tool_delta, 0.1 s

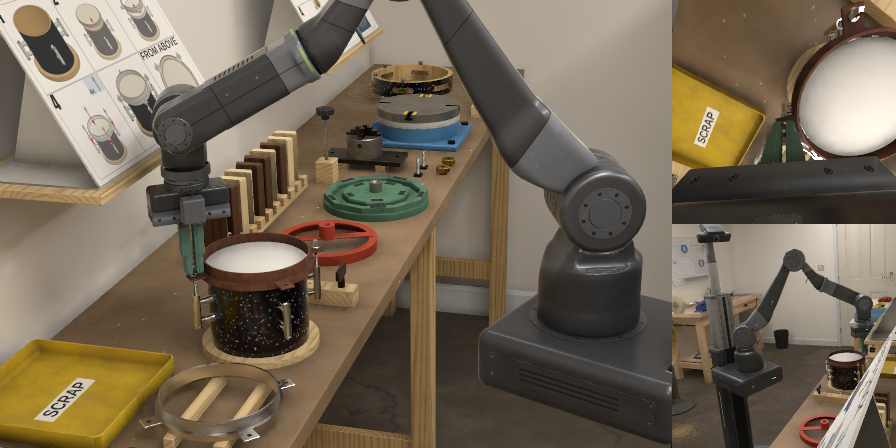R -227 625 1499, 0 100 0, 95 0 31, 4. Base. Camera 1618, -1 36 93, 100 3 0

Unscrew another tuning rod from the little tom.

R501499500500500447496
